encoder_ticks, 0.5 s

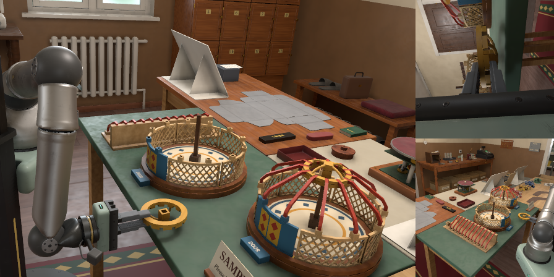R joints 131 62 -11 109 95 99 -80, -166 -456 15, 64 -76 -1, -1 1 -100, 15. Torso joints 484. Base. Camera -963 -712 596, 91 14 -39, 19 -98 10
3537,2754,1917,3286,3131,3172,1142,15,484,0,0,2048

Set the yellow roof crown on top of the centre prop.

3490,2614,1867,3350,3104,3076,1521,0,484,0,0,2048
